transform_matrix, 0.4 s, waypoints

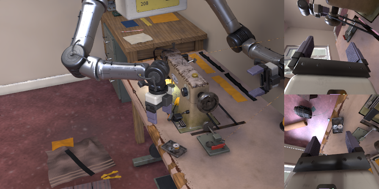R 518 -194 925, 0 0 -100, -46 89 0, 74. L 522 211 955, -1 -99 -17, 0 17 -99, 94. Base. Camera 1512 -595 1628, -82 28 -50, 36 93 -7
right matrix: -0.890 -0.456 -0.001 0.518 -0.456 0.890 -0.001 -0.194 0.001 0.000 -1.000 0.925; gripper: 0.074
left matrix: -1.000 -0.002 -0.007 0.522 0.006 0.171 -0.985 0.211 0.003 -0.985 -0.171 0.955; gripper: 0.094
base: 0.000 0.000 0.000

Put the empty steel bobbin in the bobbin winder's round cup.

right matrix: -0.559 -0.829 -0.003 0.531 -0.829 0.559 -0.003 -0.188 0.004 0.001 -1.000 0.895; gripper: 0.065
left matrix: -1.000 0.005 0.002 0.522 -0.001 0.175 -0.985 0.211 -0.005 -0.985 -0.175 0.955
base: -0.001 0.000 0.000
